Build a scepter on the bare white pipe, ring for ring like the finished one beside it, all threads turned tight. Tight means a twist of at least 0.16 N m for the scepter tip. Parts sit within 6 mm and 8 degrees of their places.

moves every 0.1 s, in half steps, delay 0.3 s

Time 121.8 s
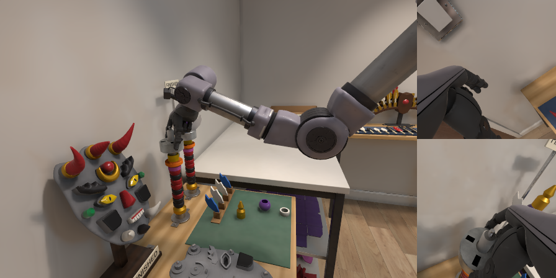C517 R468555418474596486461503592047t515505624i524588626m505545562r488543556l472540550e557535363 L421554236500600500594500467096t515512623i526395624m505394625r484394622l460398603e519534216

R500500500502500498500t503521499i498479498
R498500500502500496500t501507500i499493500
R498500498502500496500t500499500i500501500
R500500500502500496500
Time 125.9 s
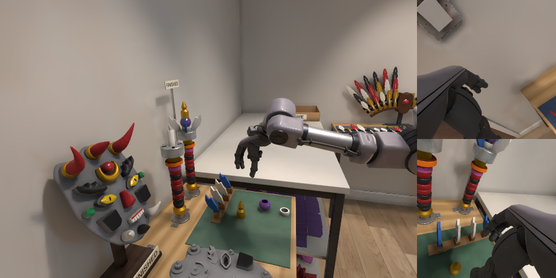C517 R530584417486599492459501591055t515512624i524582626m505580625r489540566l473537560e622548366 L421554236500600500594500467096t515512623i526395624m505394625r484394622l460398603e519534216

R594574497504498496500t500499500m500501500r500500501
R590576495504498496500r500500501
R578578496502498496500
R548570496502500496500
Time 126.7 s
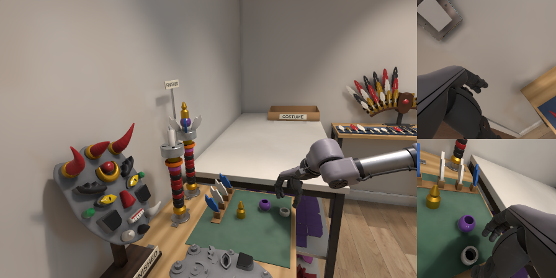C517 R561613416492600496457500590052t515513624i524580626m505580625r489540566l473537560e646541361 L422554236500600500594500467096t515512623i526395624m505394625r484394622l460398603e519534216

hold
R498502498t500502500i500498500m500498500
R494512496t500505500i500495500m500495500
R488522495m500495500
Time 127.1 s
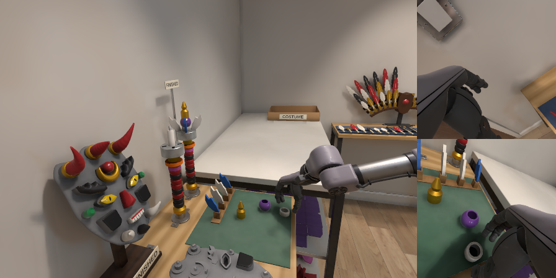C517 R561615416492600496457500590052t515513624i524580626m505580625r489540566l473537560e645541360 L421554236500600500594500467096t515512623i526395624m505394625r484394622l460398603e519534216

R488524495t500505500i499494500m500495500
R490520497t500504500i499494500m500495500
Rt500504500i499494500m500495500
Rt500504500i499494500m500495500
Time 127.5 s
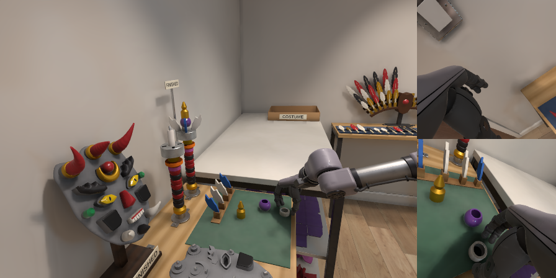C517 R559618415492600496457500590042t515518624i523575626m505575625r489540566l473537560e642544358 L421553236500600500594500467096t515512623i526395624m505394625r484394622l460398603e519534216

R500500500t500504500i499494500m500495500
Rt500504500i499493500m500495500
Rt500504500i499493500m500495500
Rt500499500i500499499m500495500
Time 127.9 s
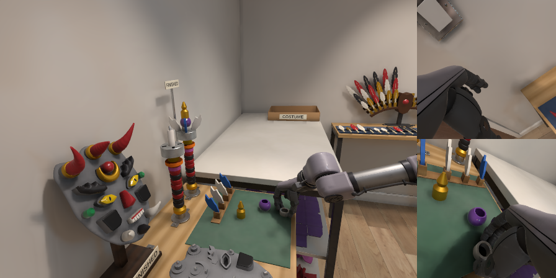C517 R558620415492600496457500590031t515523624i522568626m505568625r489540566l473537560e641544358 L421554236500600500594500467096t515512623i526395624m505394625r484394622l460398603e519534216

Rt500504499i500496498m500499499
Rt501512497i499493498m500497498r500500498l500500498
R500496500t502519496i499490498m500495498r500500497
R498474500t502520495i499489497m500493497l500500497
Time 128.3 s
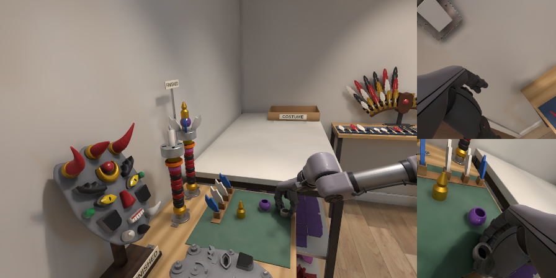C517 R558620414492600496457500590028t515521625i522565626m505564626r489540566l473537560e641544358 L421554236500600500594500467096t515512623i526395624m505394625r484394622l460398603e519534216

R492446501500498500500r500500497
R476422502m500492497r500500497l500500498
R456406501500498500500l500500498
R436404501500498500500r500500497l500500498
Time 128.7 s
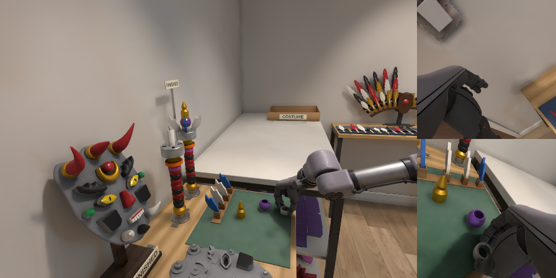C517 R558615414492600496457500590026t515524624i522564626m505565625r489540563l473537557e643543359 L421554236500600500594500467096t515512623i526395624m505394625r484394622l460398603e519534216

R424410502
R418414502500498500500r500501497l500501498
R416414503500496500500
R418416502
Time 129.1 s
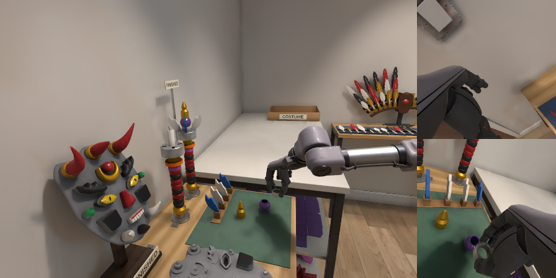C517 R547596415492600496456500590026t515524624i522564626m505564625r489540559l473537554e637545362 L421554236500600500594500467096t515512623i526395624m505394625r484394622l460398603e519534216

R418416502r500501498l500501498
R418416502500498500500
R418416502
R418416504500498500500
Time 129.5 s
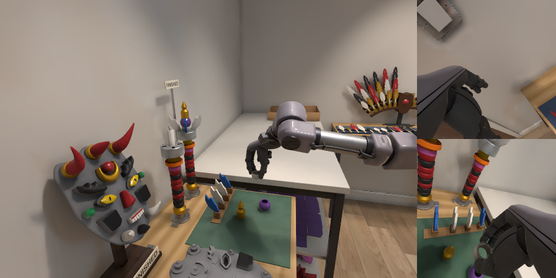C517 R529578415492600496454500589026t515524624i522564626m505564625r488541557l473539553e618550364 L421554236500600500594500467096t515512623i526395624m505394625r484394622l460398603e519534216

R416416503500496500500r500501500l500501499
R418416502
R420418502
R416412503500498500500
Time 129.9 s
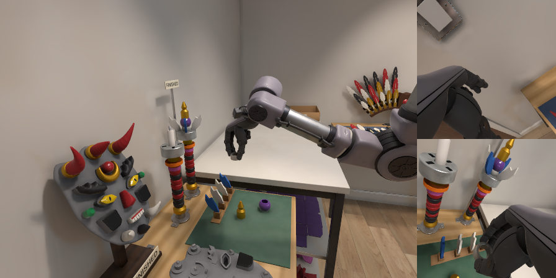C517 R512561416492600496452500588026t515524624i522564626m505564625r488542556l472539551e594550364 L421553236500600500594500467096t515512623i526395624m505394625r484394622l460398603e519534216

R416416503
R414420503500498500500
R408430503500498500500
R400452504
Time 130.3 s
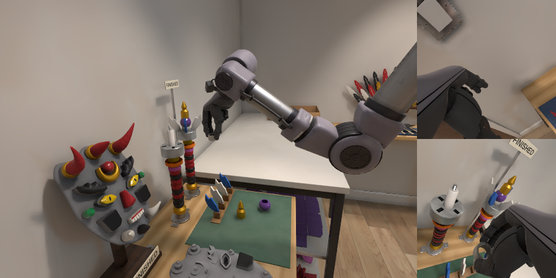C517 R496544416492600496451500587026t515524624i522564626m505564625r488543556l472540550e569542364 L421554236500600500594500467096t515512623i526395624m505394625r484394622l460398603e519534216

R398474502502498500500
R414496501
R434506501500498502500
R466510501
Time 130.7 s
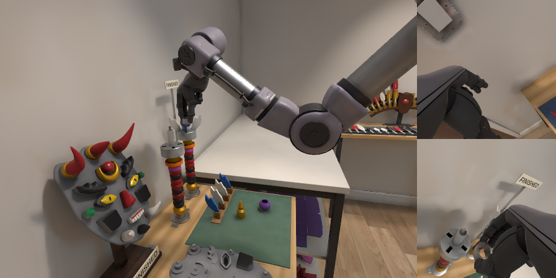C517 R476533417493600495450501587026t515524624i522564626m505564625r488543556l472540550e550530363 L421553236500600500594500467096t515512623i526395624m505394625r484394622l460398603e519534216

hold
hold
hold
R498518504500500502500
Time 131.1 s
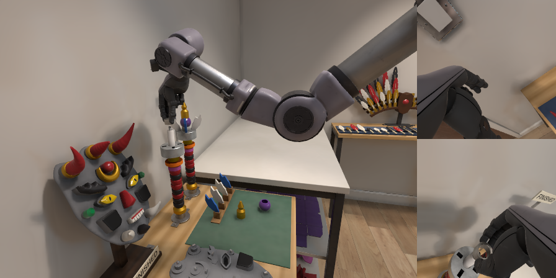C517 R467534417493600495449501586026t515524624i522564626m505564625r488543556l472540550e545525363 L421554236500600500594500467096t515512623i526395624m505394625r484394622l460398603e519534216

R496534504500500504500
R498540502498500502500
R500536500
R498542500
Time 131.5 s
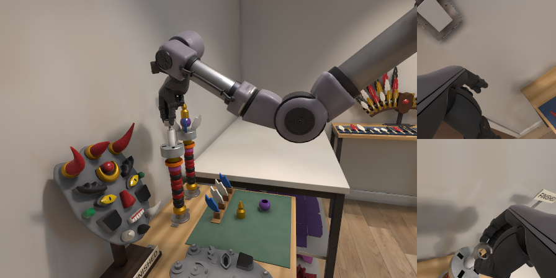C517 R467536417492600495449500586026t515524624i522564626m505564625r488543556l472540550e545526363 L421553236500600500594500467096t515512623i526395624m505394625r484394622l460398603e519534216

R500554500
R500552500
R500540500
R500522500
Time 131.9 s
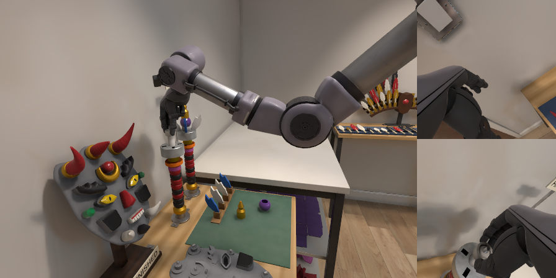C517 R466546417491599494449500586026t515524624i522564626m505564625r488543556l472540550e549529362 L421553236500600500594500467096t515512623i526395624m505394625r484394622l460398603e519534216

R500508500
Rt503519495
hold
Rt503514497i499492498m500495498
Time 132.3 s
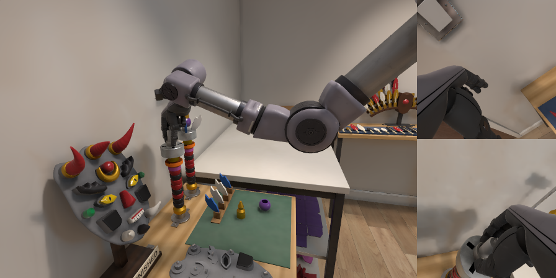C517 R466552417491599495449500586025t515524624i522564626m505564625r488543556l472540550e551531362 L421553236500600500594500467096t515512623i526395624m505394625r484394622l460398603e519534216

R500500500502500498500t501505499i500497499m500498499
R500500498504500496500t499500500i500501500m500501500
R500502498504500496500t499499500
R500502500502500496500i500501500m500501500
R500500500502500496500t500499500m500501500
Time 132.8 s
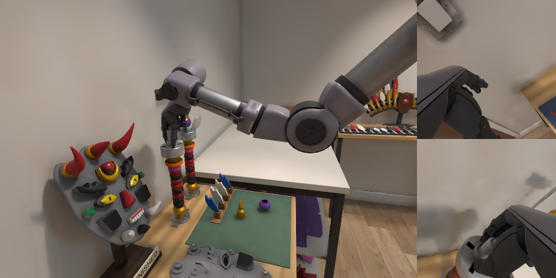C517 R466552418491600495449500586026t515524624i522565626m505565625r488543556l472540550e550531362 L421554236500600500594500467096t515512623i526395624m505394625r484394622l460398603e519534216

R500496502t500497500i500503500m500503500
R511478507t500493500i501508500m500508500r500499503l500499503
R525456516t500493500i501510500m500509500r500498506l500499504
R544434523t500496500m500507500r500497507l500499504
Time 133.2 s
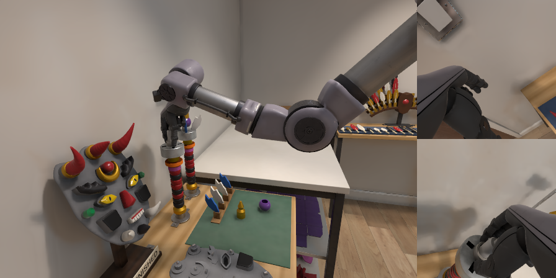C517 R466552417495600497449500586030t514522624i522567626m505567625r488543556l472540550e549530361 L421554236500600500594500467096t515512623i526395624m505394625r484394622l460398603e519534216

R558424527t501500500r500499505l500499505
R577432530r500500504l500499504
R587452529l500499504
R582470524t500501500r500500502
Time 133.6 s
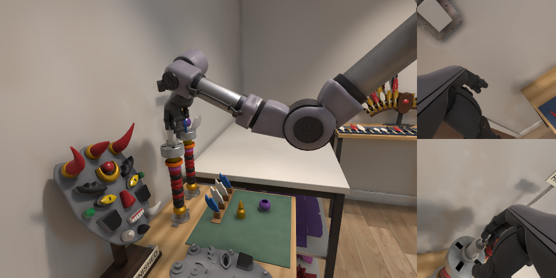C517 R471544420494600497449500586046t514515625i523576626m505575625r489540561l473539554e550530364 L421553236500600500594500467096t515512623i526395624m505394625r484394622l460398603e519534216

R562482517500500498500
R531492510
R510496503
hold
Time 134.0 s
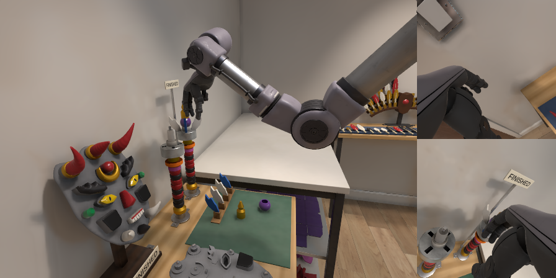C517 R489532426494600497449499586045t515517624i523577626m505576625r489540566l473538559e561534374 L422554236500600500594500467096t515512623i526395624m505394625r484394622l460398603e519534216

hold
R504526500500508500500t500502500i500497499m500498500
R508554501500518502500t500505500i499493499m500495500
R514584499498530502500t500509500m500492500
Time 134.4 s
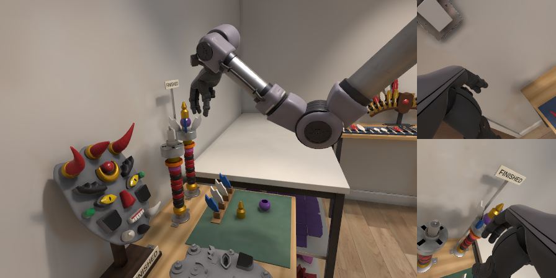C517 R491532427495600497449500586045t515517624i523577626m505576625r489540566l473538559e562534375 L421553236500600500594500467096t515512623i526395624m505394625r484394622l460398603e519534216

R516598499498536504500t500505500m500495500
R516606499498540504500t500504500i500496500m500495500
R518612499500540504500t500504500m500496500
R516610501500540504500i500496500m500497500
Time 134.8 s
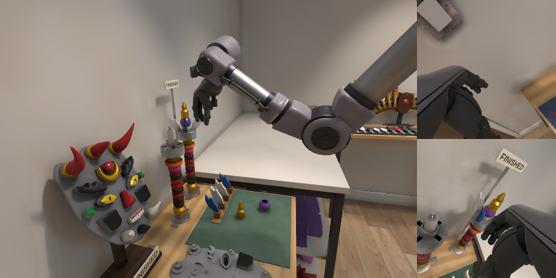C517 R493544427494600497463500593033t515523625i523571625m505570625r489540566l473538559e567539370 L421554236500600500594500467096t515512623i526395624m505394625r484394622l460398603e519534216

R516612499500540504500t500504499i500499500
R516610501500540504500t500501500
R518614499500542504500i500499500
R516610499500542504500
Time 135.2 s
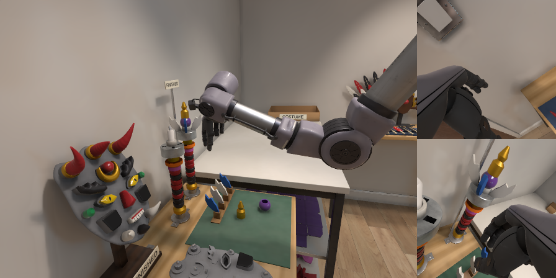C517 R496564427490600499487500599025t515527625i522567625m505566625r489540566l473538559e571543364 L421554236500600500594500467096t515512623i526395624m505394625r484394622l460398603e519534216

R514604499500538504500
R512582501500530504500
R510560499500524502500
R504530500
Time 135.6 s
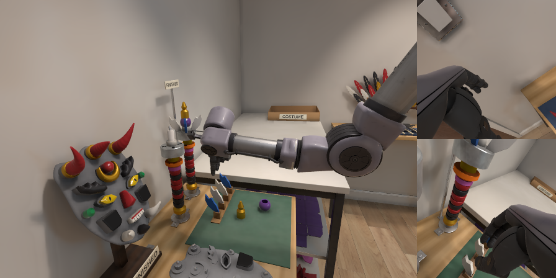C517 R500589427488599502519500598023t515528625i522566625m505566625r489540566l473538559e572544360 L421554236500600500594500467096t515512623i526395624m505394625r484394622l460398603e519534216

hold
hold
hold
R494510502500504500500t500504500i500498500m500497500
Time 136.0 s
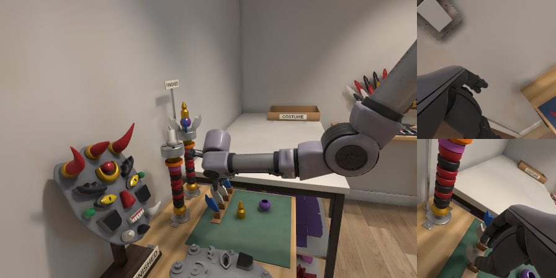C517 R501600427487599504532500595023t515528625i522565625m505566625r489540566l473538559e570544360 L421553236500600500594500467096t515512623i526395624m505394625r484394622l460398603e519534216

R488520505500506500500t500506500i500496500m500495500
R484526505m500495500
R488526505500504500500t500505500i500496500m500495500
R496522502t500505500i500496500m500495500
